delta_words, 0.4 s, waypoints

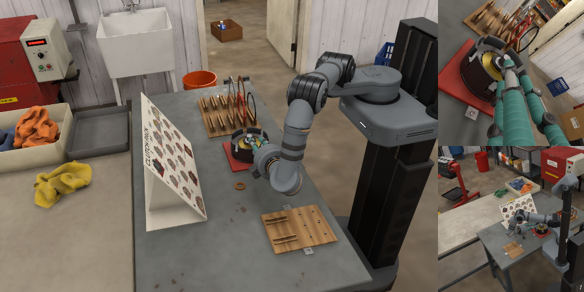R 84 753 1002, -20 27 94, 4 -96 28, 27. Base. Camera 1753, -4 60 80, 100 6 0

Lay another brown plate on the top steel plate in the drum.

R left 21 up 45 away 81 tipnear 22 cw 14 tipleft 25 B500500500
